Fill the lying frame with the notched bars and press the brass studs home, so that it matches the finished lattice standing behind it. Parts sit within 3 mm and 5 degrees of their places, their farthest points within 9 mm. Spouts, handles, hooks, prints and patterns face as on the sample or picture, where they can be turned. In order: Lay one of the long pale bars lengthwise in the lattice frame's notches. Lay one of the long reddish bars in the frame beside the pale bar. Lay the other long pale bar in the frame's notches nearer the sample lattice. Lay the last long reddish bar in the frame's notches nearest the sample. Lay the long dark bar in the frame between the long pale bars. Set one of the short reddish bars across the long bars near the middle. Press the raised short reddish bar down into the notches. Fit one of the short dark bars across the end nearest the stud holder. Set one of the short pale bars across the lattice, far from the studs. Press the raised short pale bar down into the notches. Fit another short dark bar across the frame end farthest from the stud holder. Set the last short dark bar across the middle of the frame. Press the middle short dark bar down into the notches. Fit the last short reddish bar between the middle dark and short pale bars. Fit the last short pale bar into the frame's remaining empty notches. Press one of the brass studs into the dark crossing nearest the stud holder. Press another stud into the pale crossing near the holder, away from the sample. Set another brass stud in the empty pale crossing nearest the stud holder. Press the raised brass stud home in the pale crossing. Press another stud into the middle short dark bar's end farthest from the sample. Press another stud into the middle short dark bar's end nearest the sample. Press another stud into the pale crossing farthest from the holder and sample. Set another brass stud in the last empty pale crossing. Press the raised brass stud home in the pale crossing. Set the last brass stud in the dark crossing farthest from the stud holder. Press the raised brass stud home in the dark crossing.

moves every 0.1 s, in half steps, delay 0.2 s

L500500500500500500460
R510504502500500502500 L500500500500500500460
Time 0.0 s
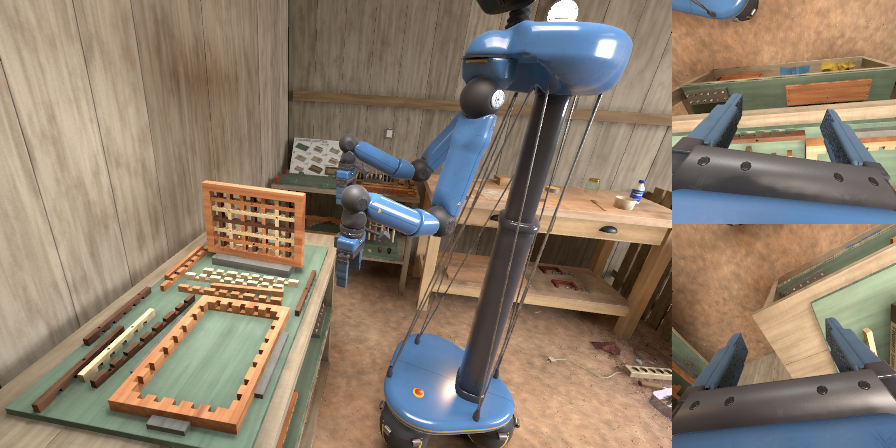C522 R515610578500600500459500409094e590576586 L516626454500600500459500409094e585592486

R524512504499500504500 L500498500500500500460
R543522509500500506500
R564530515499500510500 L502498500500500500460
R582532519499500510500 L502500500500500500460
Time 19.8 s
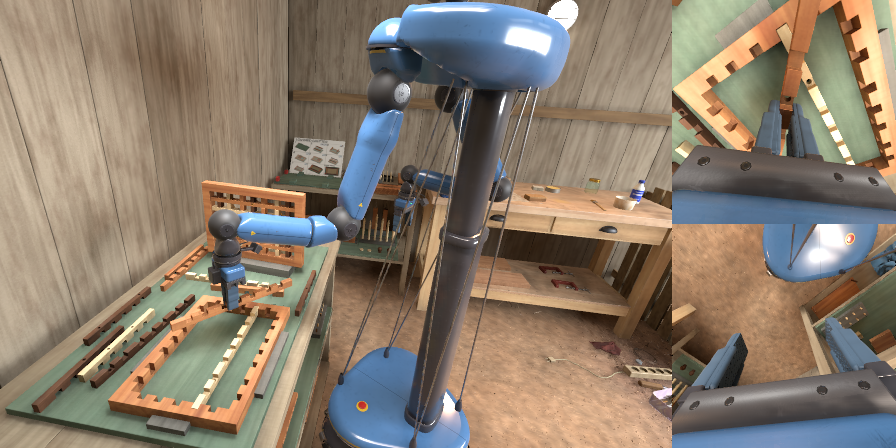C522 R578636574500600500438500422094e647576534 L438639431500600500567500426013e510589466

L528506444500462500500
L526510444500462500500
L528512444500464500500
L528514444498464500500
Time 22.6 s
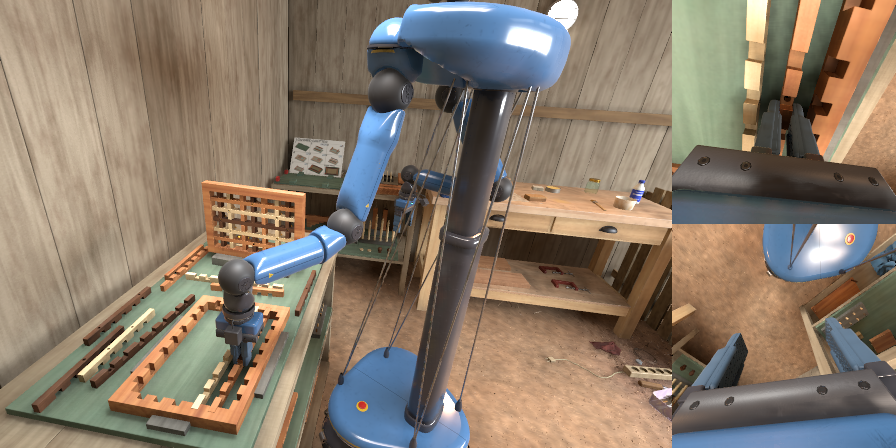C522 R578636574500600500438500422094e647576534 L452656402500600500599500485013e510587455

L502504500
L502502500
hold
L500498500500500500500
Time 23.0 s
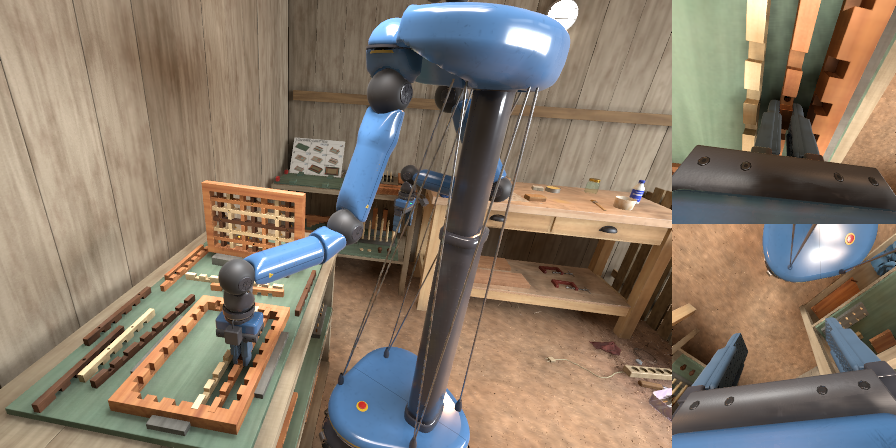C522 R578636574500600500438500422094e647576534 L452656402500600500599500485020e511588456

L500494500
L498480500
L498464500500502500500
L498454506500510500500
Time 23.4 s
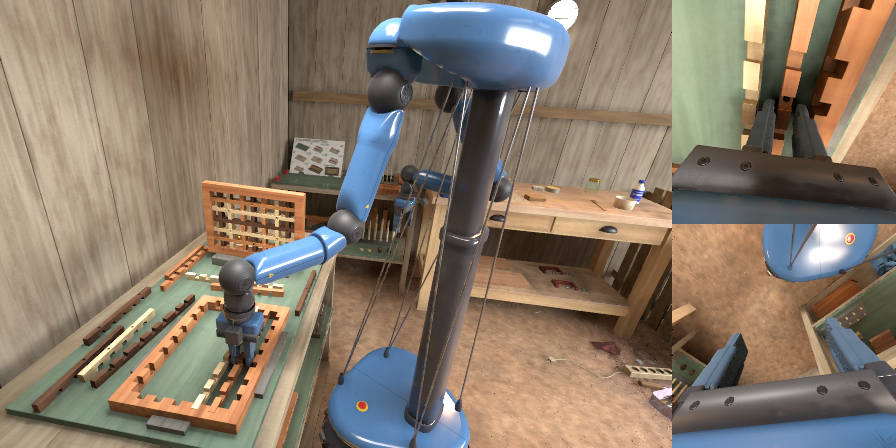C522 R578636574500600500438500422094e647576534 L452655402500600500599500485024e511588456

L496450512500518500500
L490454530500528500500
L482464548500534498500
L474476566500538498500
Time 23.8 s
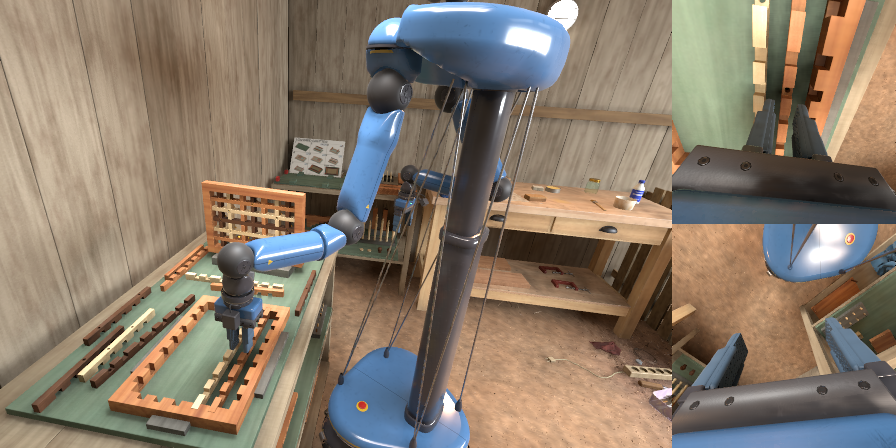C522 R578636574500600500438500422094e647576534 L451645404500600499597500475024e511588457

L468482578502538500500
L466488584502536500500
L466492586500536500500
L466494588500538500500
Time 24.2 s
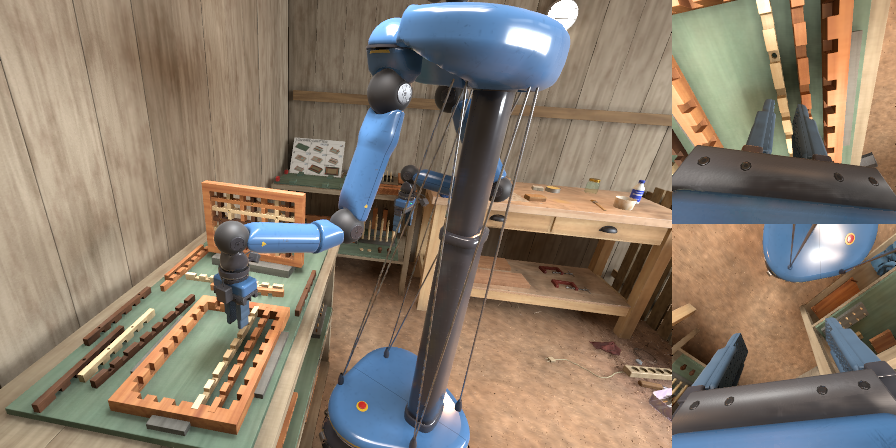C522 R578636574500600500438500422094e647576534 L445640419500600500586500449024e512589462

L466496586502538500500
L466498582502538500500
L468498578500538500500
L470500574500536500500
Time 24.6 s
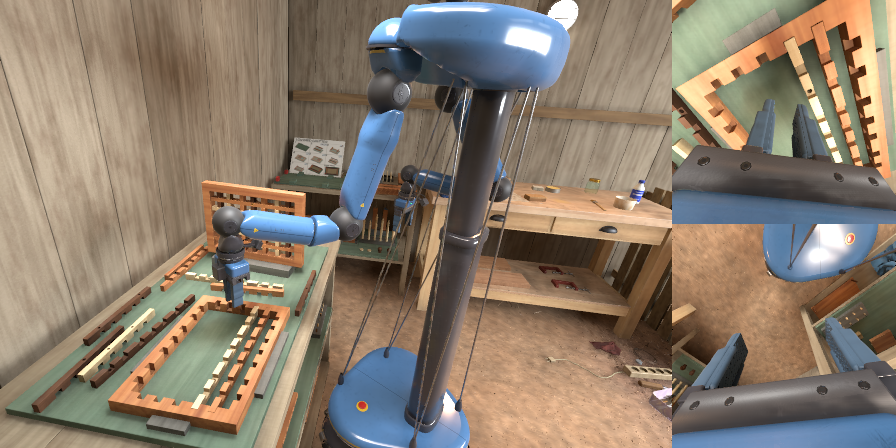C522 R578636574500600500438500422094e647576534 L438639438500600500568499426024e512590467

L472502572502536500500
L472504572502538500500
L470504570502538500500
L470506570502538500500
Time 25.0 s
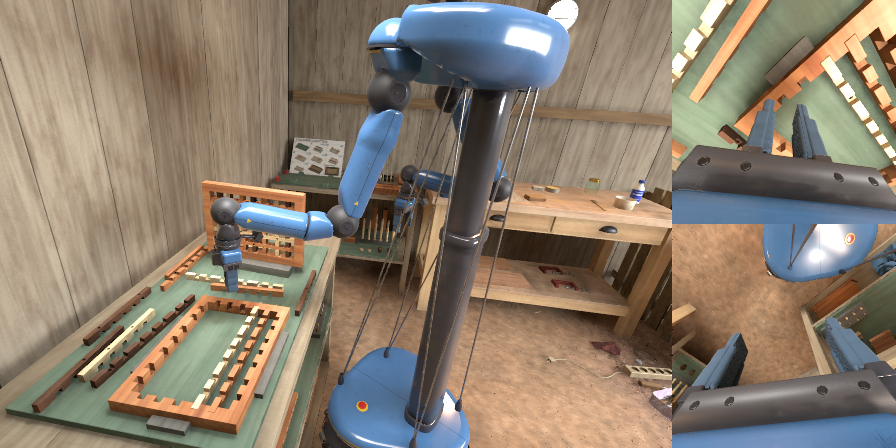C522 R578636574500600500438500422094e647576534 L431639454500600499544499410024e509590471

L472510572500536500500
L472512572500536502500
L472514570502538502500
L474518568502536500500
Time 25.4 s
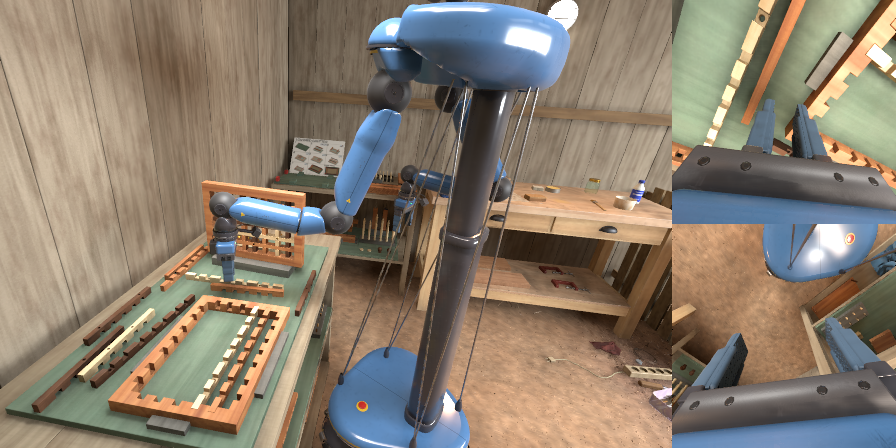C522 R578636574500600500438500422094e647576534 L425641470501600499517499401024e505589474

L476520562500532500500
L480518548500526500500
L486512532502518500500
L494506516
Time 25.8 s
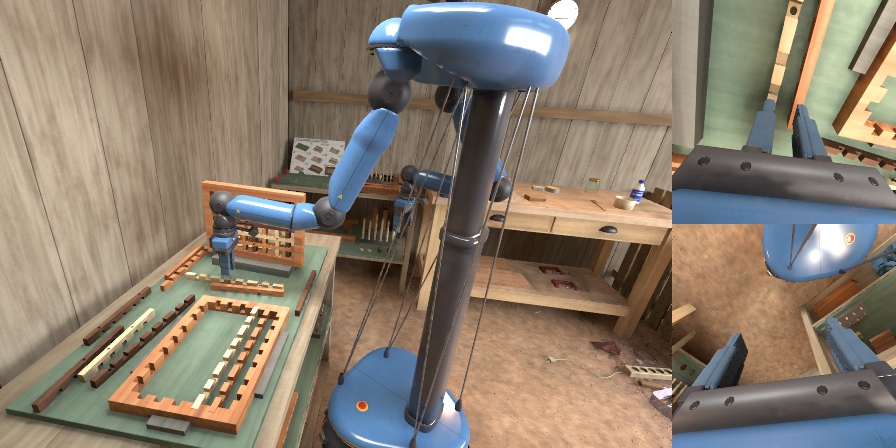C522 R578636574500600500438500422094e647576534 L419645484500600499491499400024e500587479

hold
hold
hold
L500514498
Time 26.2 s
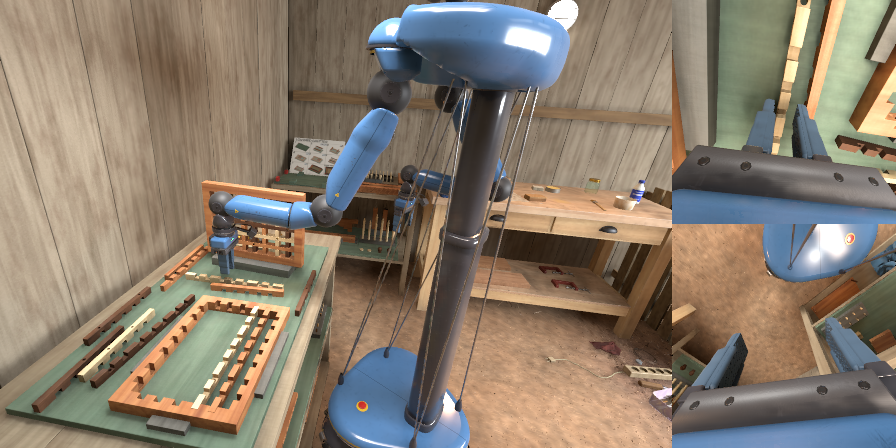C522 R578636574500600500438500422094e647576534 L418646488500600500485500401024e497586480

L500530500
L500536500
L500536500
L500532500
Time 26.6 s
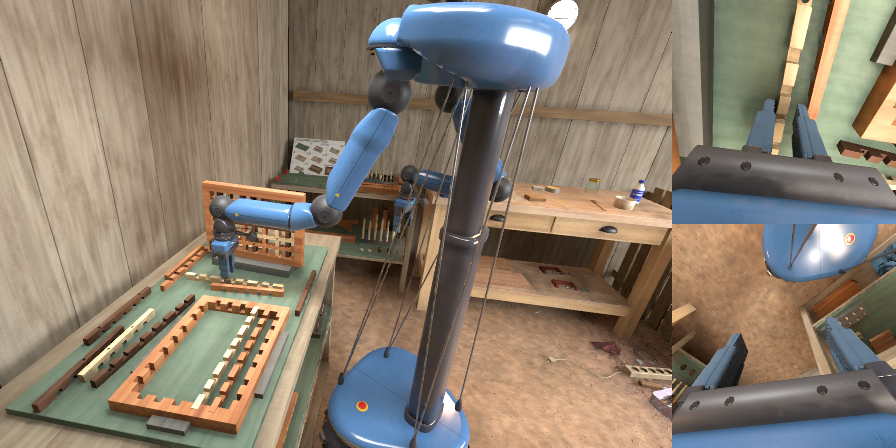C522 R578636574500600500438500422094e647576534 L418650487500600500486500401024e497586480

L500526500
L502516500
hold
hold
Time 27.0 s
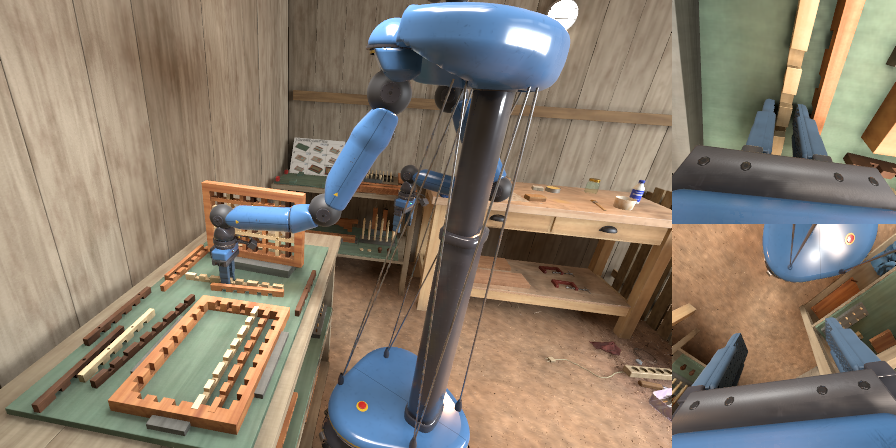C522 R578636574500600500438500422094e647576534 L418657487500600500486500401024e496585480

L500498500498500500476
hold
L500500500
hold
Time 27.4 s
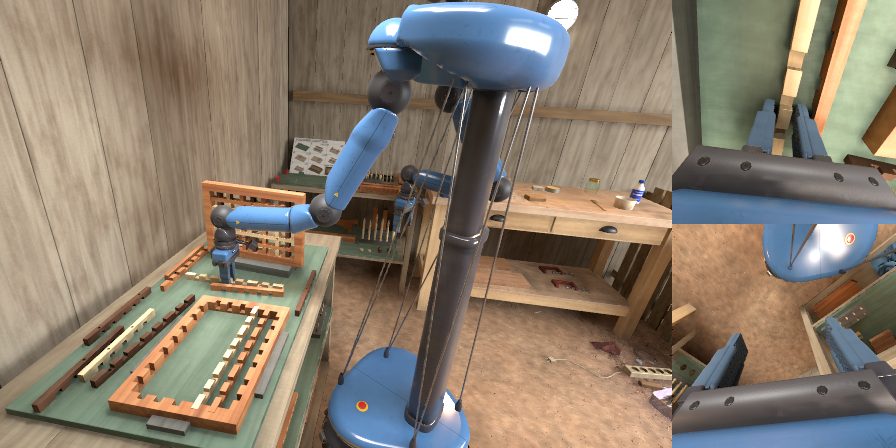C522 R578636574500600500438500422094e647576534 L418657487500600500486500401024e496585480

hold
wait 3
L500482500
L500464498500502500500
L500450496500508500500
